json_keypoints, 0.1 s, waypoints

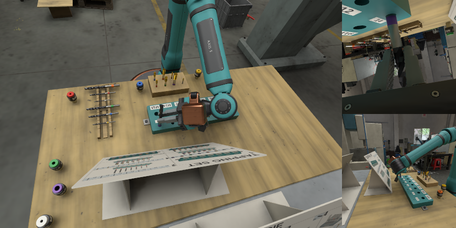R 454 -260 88, -44 -77 -47, 87 -50 0, 16. Camera 751 -438 627, -46 33 -83, 45 89 11
{"arm": {"points": [506.8, -168.1, 143.4, 438.1, -251.1, 87.6, 469.2, -269.1, 87.6]}}

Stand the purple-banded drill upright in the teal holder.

{"arm": {"points": [507.4, -168.4, 142.6, 436.0, -249.8, 86.6, 473.0, -271.0, 86.5]}}
